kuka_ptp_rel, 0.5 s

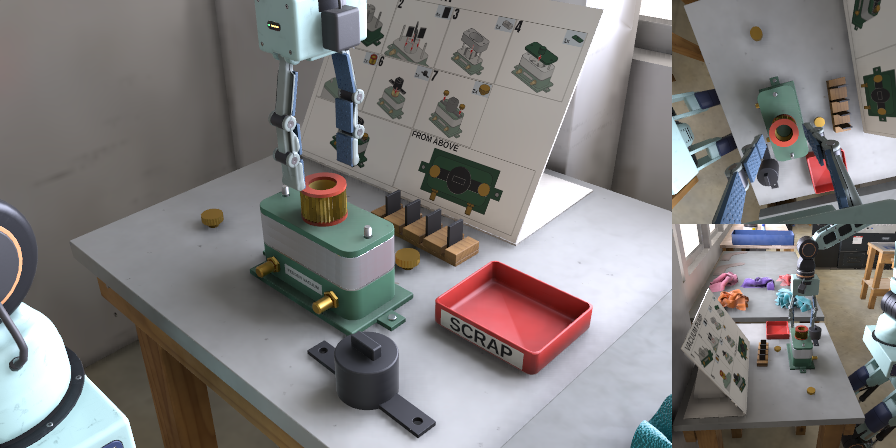R joints -12 4 -12 115 1 61 -90, 410 4 169, -1 0 -100, 100 0 -1, 66. Torso joints 279. Camera -55 -538 513, 57 64 -51, 73 -68 -5

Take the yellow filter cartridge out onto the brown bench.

PTP_REL {A1 0.12, A2 0.88, A3 0.07, A4 1.45, A5 0.23, A6 -2.29, A7 -0.18}
